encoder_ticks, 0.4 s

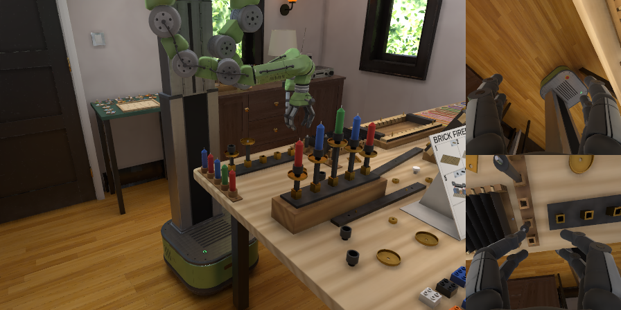R joints -56 22 43 33 137 124 -63, 377 250 134, -1 -2 -100, -24 -97 2, 54, tips 18 -35 146, 18 35 146, -18 35 147, -18 -35 146. L joints 80 -47 69 89 55 -141 110, 129 465 127, 0 0 -100, 70 -71 0, 126, tips 18 74 147, 18 -74 147, -18 -74 147, -18 74 147. Torso joints 742. Base. Camera 1305 -827 599, -73 56 -40, 61 79 -2
1405,2304,2538,2426,3603,3456,1333,54,18,-35,146,18,35,146,-18,35,147,-18,-35,146,2956,1508,2828,3056,2674,438,3296,126,18,74,147,18,-74,147,-18,-74,147,-18,74,147,742,0,0,2048

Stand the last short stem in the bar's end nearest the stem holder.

1383,2451,2383,2364,3676,3332,1361,55,18,-35,146,18,35,146,-18,35,147,-18,-36,146,2956,1506,2829,3057,2675,438,3296,126,18,74,147,18,-74,147,-18,-74,147,-18,74,147,742,0,0,2048
